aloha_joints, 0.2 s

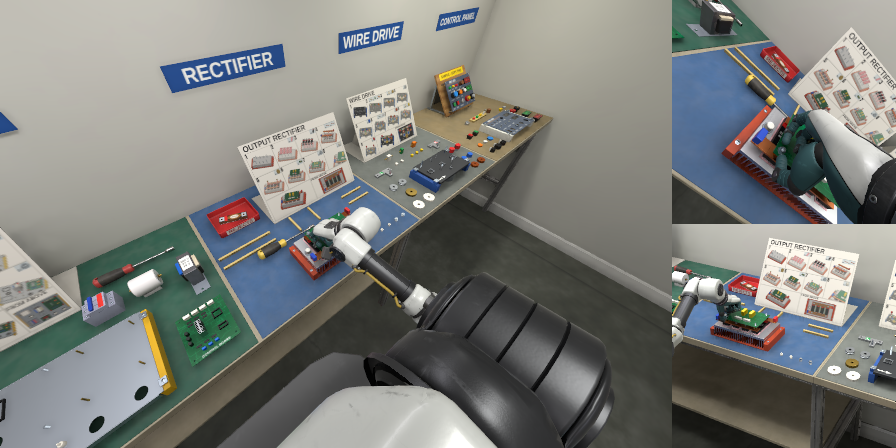R joints -8 29 118 25 -66 6, 422 -318 80, 8 0 -100, 99 14 8, 8, tips 18 31 107, 21 63 108, 7 44 68, -10 42 60, -22 41 54. Torso joints 447. Base. Head -40 48. Camera 50 -56 699, 51 -43 -74, -64 -77 0
[-0.136, 0.504, 2.067, 0.440, -1.147, 0.097, 0.08, 0.018, 0.031, 0.107, 0.021, 0.063, 0.108, 0.007, 0.044, 0.068, -0.010, 0.042, 0.060, -0.022, 0.041, 0.054, 0.447, 0.000, 0.000, 0.000, -0.696, 0.835]

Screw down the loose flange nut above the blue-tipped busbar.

[-0.095, 0.681, 1.993, 0.892, -1.106, -0.296, 0.07, 0.018, 0.032, 0.107, 0.019, 0.063, 0.108, 0.006, 0.043, 0.073, -0.011, 0.042, 0.063, -0.021, 0.038, 0.058, 0.447, 0.000, 0.000, -0.001, -0.697, 0.835]
